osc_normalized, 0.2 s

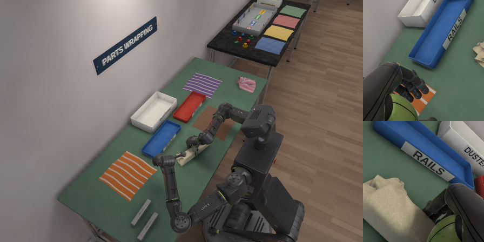R 426 -14 25, 0 -1 -100, 99 -11 0, 37, tips 23 3 124, 22 57 127, 4 54 129, -13 51 122, -28 84 110. L 464 240 130, -1 0 -100, -86 50 1, 38, tips 15 -20 124, 21 -73 125, 4 -73 125, -12 -74 121, -27 -76 109. Base. Camera -80 890 1407, 37 -58 -73, -85 -53 -1

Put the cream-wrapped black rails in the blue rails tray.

[-0.001, -0.002, 0.028, 0.000, 0.000, 0.000, 0.55, 0.000, 0.000, 0.000, 0.000, 0.000, 0.000, 0.000, 0.000, 0.000, 0.000, 0.000, 0.000, 0.000, 0.000, 0.000, 0.003, 0.000, -0.003, 0.000, 0.000, 0.000, 0.20, 0.000, 0.000, 0.000, 0.000, 0.000, 0.000, 0.000, 0.000, 0.000, 0.000, 0.000, 0.000, 0.000, 0.000, 0.000, 0.000, 0.000, 0.000]
